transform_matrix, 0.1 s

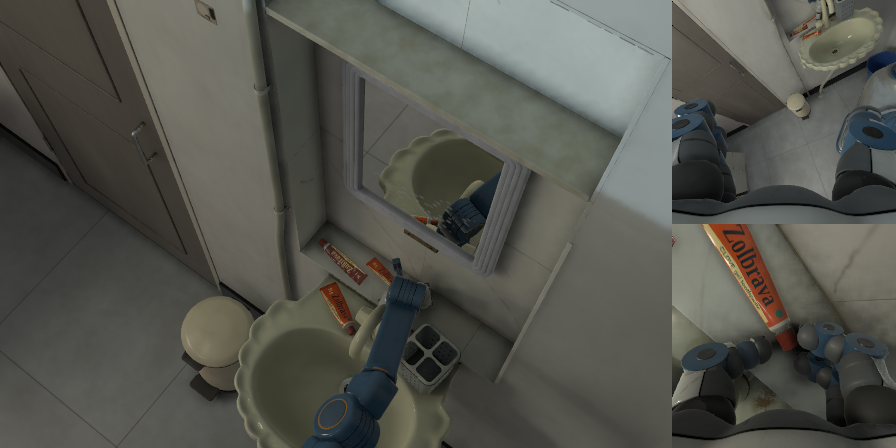R 591 -598 18, 31 -10 -94, 2 -99 12, 19, tips 0 -22 108, 15 20 109, -15 20 110. L 205 262 518, 59 -61 -53, -81 -45 -38, 115, tips 0 72 116, 15 -71 117, -15 -71 117. Camera -94 -376 1851, 44 -4 -90, -14 -99 -2
right matrix: 0.949 0.021 0.314 0.591 0.056 -0.993 -0.105 -0.598 0.309 0.117 -0.944 0.018; gripper: 0.019; thumb: 0.000 -0.022 0.108; index: 0.015 0.020 0.109; middle: -0.015 0.020 0.110
left matrix: 0.004 -0.805 0.593 0.205 -0.651 -0.452 -0.610 0.262 0.759 -0.384 -0.526 0.518; gripper: 0.115; thumb: 0.000 0.072 0.116; index: 0.015 -0.071 0.117; middle: -0.015 -0.071 0.117

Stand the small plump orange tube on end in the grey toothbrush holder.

right matrix: 0.949 0.021 0.313 0.591 0.057 -0.993 -0.105 -0.598 0.309 0.117 -0.944 0.017; gripper: 0.016; thumb: 0.000 -0.020 0.108; index: 0.015 0.018 0.109; middle: -0.015 0.017 0.110
